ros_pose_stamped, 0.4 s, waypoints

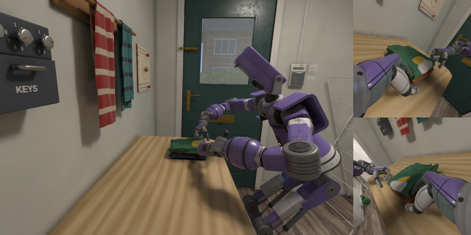R 442 -122 59, -38 71 -59, 88 47 0, 18, tips 15 23 124, 16 70 125, 6 43 74, -10 40 67. L 431 78 61, -36 -72 -59, -89 45 0, 19, tips 15 -23 124, 15 -70 125, 6 -44 74, -10 -40 66. Base. Camera 555 1020 449, 6 -98 -21, -100 -6 2
right_pose: {position: {x: 0.4423, y: -0.1216, z: 0.0595}, orientation: {x: -0.460, y: -0.765, z: -0.234, w: 0.386}}
right_gripper: {position: 0.0185}
right_thumb: {thumb_x: 0.0153, thumb_y: 0.0233, thumb_z: 0.1240}
right_index: {index_x: 0.0156, index_y: 0.0701, index_z: 0.1249}
right_middle: {middle_x: 0.0063, middle_y: 0.0435, middle_z: 0.0744}
right_ring: {ring_x: -0.0098, ring_y: 0.0403, ring_z: 0.0666}
left_pose: {position: {x: 0.4312, y: 0.0781, z: 0.0606}, orientation: {x: 0.468, y: -0.759, z: 0.239, w: 0.384}}
left_gripper: {position: 0.0185}
left_thumb: {thumb_x: 0.0153, thumb_y: -0.0235, thumb_z: 0.1242}
left_index: {index_x: 0.0154, index_y: -0.0705, index_z: 0.1253}
left_middle: {middle_x: 0.0064, middle_y: -0.0435, middle_z: 0.0741}
left_ring: {ring_x: -0.0097, ring_y: -0.0403, ring_z: 0.0662}
base: {forward: 0.0000, left: 0.0000, turn_left: 0.000}

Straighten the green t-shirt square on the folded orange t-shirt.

right_pose: {position: {x: 0.4400, y: -0.1171, z: 0.0593}, orientation: {x: -0.460, y: -0.765, z: -0.234, w: 0.387}}
right_gripper: {position: 0.0183}
right_thumb: {thumb_x: 0.0154, thumb_y: 0.0230, thumb_z: 0.1240}
right_index: {index_x: 0.0155, index_y: 0.0704, index_z: 0.1249}
right_middle: {middle_x: 0.0061, middle_y: 0.0435, middle_z: 0.0739}
right_ring: {ring_x: -0.0101, ring_y: 0.0402, ring_z: 0.0658}
left_pose: {position: {x: 0.4298, y: 0.0726, z: 0.0596}, orientation: {x: 0.468, y: -0.759, z: 0.240, w: 0.384}}
left_gripper: {position: 0.0190}
left_index: {index_x: 0.0149, index_y: -0.0706, index_z: 0.1253}
left_middle: {middle_x: 0.0063, middle_y: -0.0437, middle_z: 0.0747}
left_ring: {ring_x: -0.0097, ring_y: -0.0404, ring_z: 0.0666}
